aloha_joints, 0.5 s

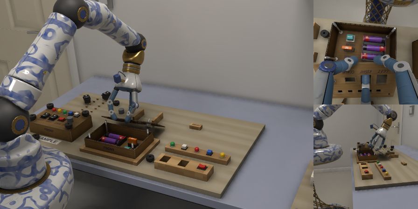R joints 7 46 2 83 -8 84 -68, 462 -68 96, -54 -5 -84, 32 91 -27, 40, tips 0 -26 147, 24 14 147, -26 15 149. Torso joints 533. Base. Camera -592 -832 766, 77 46 -44, 48 -87 -7
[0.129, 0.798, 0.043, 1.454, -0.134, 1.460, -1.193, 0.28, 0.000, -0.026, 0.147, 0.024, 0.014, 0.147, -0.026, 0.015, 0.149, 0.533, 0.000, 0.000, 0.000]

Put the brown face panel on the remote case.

[0.140, 0.659, 0.037, 1.600, -0.114, 1.330, -1.198, 0.18, 0.000, -0.022, 0.145, 0.017, 0.014, 0.146, -0.014, 0.008, 0.145, 0.534, 0.000, 0.000, 0.000]
